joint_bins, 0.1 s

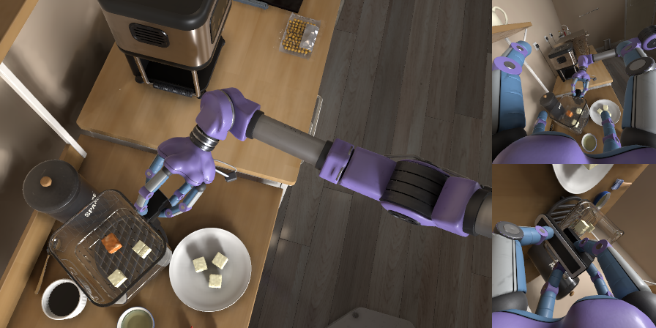R joints 44 20 41 -136 90 72, 803 -309 92, 43 72 -55, 32 45 83, 91, tips 0 -64 176, 16 -6 179, 0 47 175, -17 -4 179. L joints 53 0 60 120 -113 86, 737 -11 409, 0 -99 -13, -90 -6 43, 195, tips 0 110 179, 110 0 179, 0 -110 179, -110 0 179. Camera 577 -121 965, 5 -35 -93, -98 -21 2

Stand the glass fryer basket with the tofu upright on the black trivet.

131 128 122 128 127 125 99 128 128 128 128 128 128 128 128 128 128 128 128 128 128 128 128 128 128 255 128 128 128 128 128 128 128 128 128 128 128 128
